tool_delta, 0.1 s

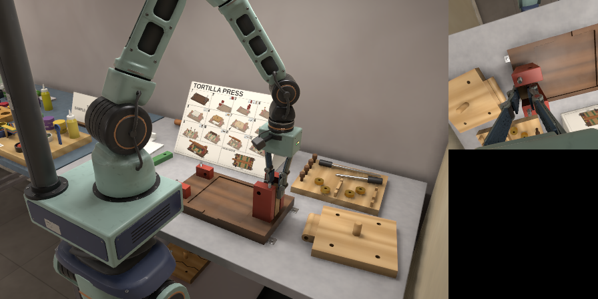R 139 540 823, -1 100 1, -85 -1 53, 18. Base. Camera 1500, 0 45 89, 100 0 0

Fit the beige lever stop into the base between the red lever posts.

R500500504500500500483 B500500500
